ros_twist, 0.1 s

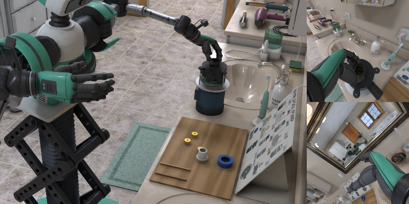R 426 -334 585, 31 95 -4, 95 -31 6, 96, tips 15 -12 123, 21 106 124, 4 106 125, -13 107 122, -28 104 102. L 401 572 251, 52 -14 -84, -22 -97 2, 38, tips 15 -19 124, 24 -72 125, 6 -73 125, -11 -42 56, -22 -42 51. Base. Camera 1015 -1106 1077, -41 75 -51, 87 50 4

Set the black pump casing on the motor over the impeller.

right_twist: {linear: {x: 0.000, y: 0.000, z: 0.000}, angular: {x: 0.00, y: 0.00, z: 0.00}}
right_gripper: {position: 0.096}
right_thumb: {thumb_x: 0.000, thumb_y: 0.000, thumb_z: 0.000}
right_index: {index_x: 0.000, index_y: 0.000, index_z: 0.000}
right_middle: {middle_x: 0.000, middle_y: 0.000, middle_z: 0.000}
right_ring: {ring_x: 0.000, ring_y: 0.000, ring_z: 0.000}
right_little: {little_x: 0.000, little_y: 0.000, little_z: 0.000}
left_twist: {linear: {x: -0.002, y: -0.002, z: -0.053}, angular: {x: 0.00, y: 0.00, z: 0.00}}
left_gripper: {position: 0.023}
left_thumb: {thumb_x: 0.000, thumb_y: 0.000, thumb_z: 0.000}
left_index: {index_x: 0.000, index_y: 0.000, index_z: 0.000}
left_middle: {middle_x: 0.000, middle_y: 0.000, middle_z: 0.000}
left_ring: {ring_x: 0.000, ring_y: 0.000, ring_z: 0.000}
left_little: {little_x: 0.000, little_y: 0.000, little_z: 0.000}
cmd_vel: {linear: {x: 0.000, y: 0.000}, angular: {z: 0.00}}
